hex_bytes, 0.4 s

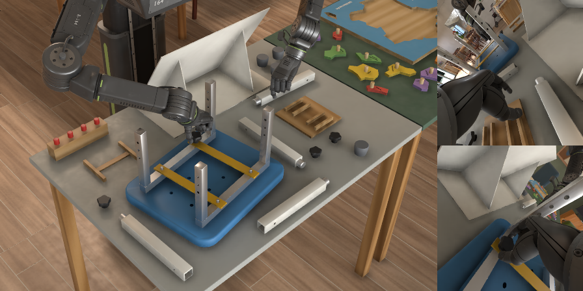R -53 1120 1317, 0 100 0, 53 0 85, 18, tips 14 19 105, 13 61 105, 5 38 59, -9 35 52, -18 34 47. L 196 1133 1544, 0 100 -1, 62 0 79, 23, tips 13 -15 105, 13 -64 105, 5 -36 62, -8 -34 55, -18 -33 50. Base. Camera 1203, 1 66 75, 100 -1 0

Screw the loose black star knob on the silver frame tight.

800800800800800800B817677E480088E81D801800800800800800800800800800800800800800800800B6C800800800800800800800800800800800800800800800800800800
